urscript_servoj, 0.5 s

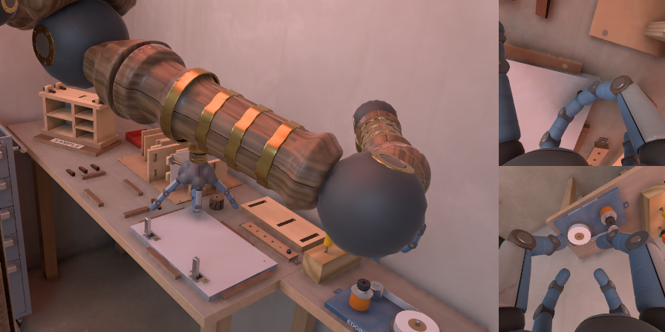R joints 80 80 -100 117 61 -78 25, 623 -478 294, 28 -12 -95, 93 29 23, 70, tips 0 -45 179, 45 0 179, 0 45 179, -45 0 179. L joints 37 77 -127 88 75 -54 -59, 640 211 25, 0 0 -100, 49 87 0, 0, tips 0 6 160, 137 0 165, 1 -8 160, -136 0 165. Torso joints 559. Base. Camera -194 -890 822, 63 66 -41, 75 -66 10
servoj([1.3988, 1.3949, -1.7389, 2.0493, 1.0586, -1.3631, 0.4287]) # right
rq_move(164) # right
set_thumb([0.000, -0.045, 0.179]) # right
set_index([0.045, 0.000, 0.179]) # right
set_middle([0.000, 0.045, 0.179]) # right
set_ring([-0.045, 0.000, 0.179]) # right
servoj([0.6523, 1.3443, -2.2181, 1.5446, 1.3039, -0.9339, -1.0247]) # left
rq_move(255) # left
set_thumb([0.000, 0.006, 0.160]) # left
set_index([0.137, 0.000, 0.165]) # left
set_middle([0.001, -0.008, 0.160]) # left
set_ring([-0.136, 0.000, 0.165]) # left
set_torso([0.559])
set_base([0.000, 0.000, 0.0000])

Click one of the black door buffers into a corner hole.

servoj([1.3982, 1.3968, -1.7363, 2.0502, 1.0612, -1.3649, 0.4290]) # right
set_index([0.045, -0.001, 0.179]) # right
set_middle([0.001, 0.045, 0.179]) # right
servoj([0.6550, 1.3462, -2.2178, 1.5517, 1.3043, -0.9386, -1.0226]) # left
rq_move(244) # left
set_thumb([0.000, 0.016, 0.163]) # left
set_index([0.143, 0.000, 0.160]) # left
set_middle([0.000, -0.016, 0.163]) # left
set_ring([-0.143, 0.000, 0.160]) # left
set_torso([0.558])
set_base([0.000, 0.000, 0.0001])
